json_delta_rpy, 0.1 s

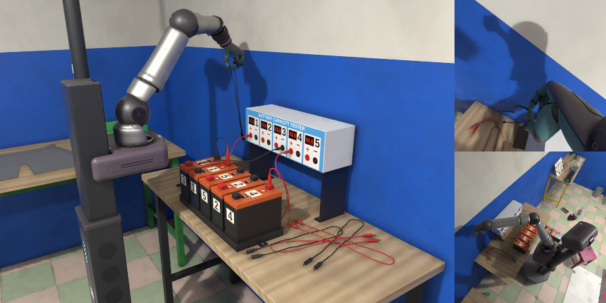R 647 274 1315, 1 7 -100, 100 -4 1, 0, tips 17 35 106, 20 48 107, 7 45 63, -10 43 56, -22 42 51. Base. Camera -305 -1214 1502, 49 81 -32, 85 -52 -2

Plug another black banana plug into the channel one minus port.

{"arm": {"position": {"x": 0.5, "y": 0.1, "z": 0.1}}}
